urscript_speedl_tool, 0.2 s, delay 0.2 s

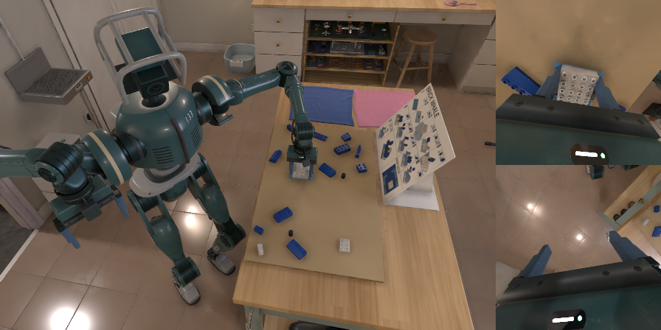R -372 631 439, 0 100 0, 74 0 68, 110. L 159 974 908, 1 100 -1, -98 1 21, 63. Base. Camera 1008, -4 71 70, 100 5 0

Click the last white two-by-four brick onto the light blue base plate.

speedl(in_tool([0.000, 0.000, 0.000, 0.00, 0.00, 0.00]), a=5) # right
rq_move(0) # right
speedl(in_tool([0.004, 0.002, -0.025, 0.02, 0.02, 0.01]), a=5) # left
rq_move(87) # left
set_base([0.000, 0.000, 0.00])
